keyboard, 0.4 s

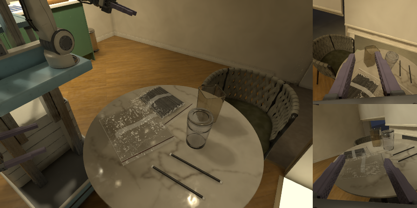R -363 438 364, 81 7 58, 54 29 -79, 80. L -108 211 879, 91 30 -29, -23 -22 -95, 40. Camera 1411, 0 64 77, 100 0 0

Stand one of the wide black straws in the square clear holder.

L> d7 f45 s66 i12 e20 j7
